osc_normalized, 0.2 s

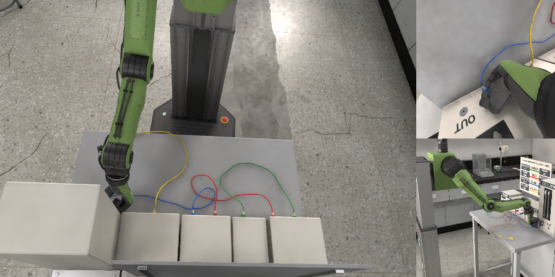R 682 -236 46, 67 -53 -51, -8 64 -77, 2, tips 18 34 107, 19 57 109, 7 45 63, -10 43 56. Base. Camera 898 11 1008, -47 4 -88, -7 99 9

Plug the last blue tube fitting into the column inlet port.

[0.018, 0.002, 0.008, 0.006, -0.012, -0.003, 1.00, 0.003, 0.012, -0.009, 0.005, -0.009, -0.009, 0.000, 0.000, 0.000, 0.000, 0.000, 0.000, 0.000, 0.000, 0.000]
